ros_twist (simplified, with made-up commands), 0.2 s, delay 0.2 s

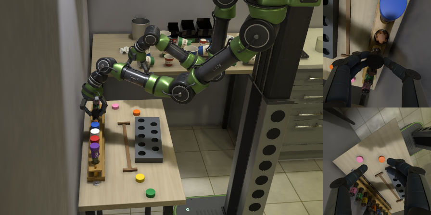R 444 -297 1073, 0 0 -100, -90 44 0, 43, tips 0 -31 146, 12 30 146, -12 30 146. L 652 -56 1020, -4 -1 -100, 99 16 -4, 26, tips 0 20 143, 12 -24 146, -12 -24 146. Base. Camera 591 1386 1984, -14 -83 -54, -99 13 4

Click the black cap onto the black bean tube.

right_twist: {linear: {x: 0.000, y: 0.000, z: 0.000}, angular: {x: 0.00, y: 0.00, z: 0.00}}
right_gripper: {position: 0.044}
right_thumb: {thumb_x: 0.000, thumb_y: 0.000, thumb_z: 0.000}
right_index: {index_x: 0.000, index_y: 0.000, index_z: 0.000}
right_middle: {middle_x: 0.000, middle_y: 0.000, middle_z: 0.000}
left_twist: {linear: {x: 0.001, y: 0.001, z: 0.040}, angular: {x: 0.00, y: 0.00, z: 0.00}}
left_gripper: {position: 0.033}
left_thumb: {thumb_x: 0.000, thumb_y: 0.012, thumb_z: 0.002}
left_index: {index_x: 0.000, index_y: -0.016, index_z: 0.001}
left_middle: {middle_x: 0.000, middle_y: -0.016, middle_z: 0.002}
cmd_vel: {linear: {x: 0.000, y: 0.000}, angular: {z: 0.00}}
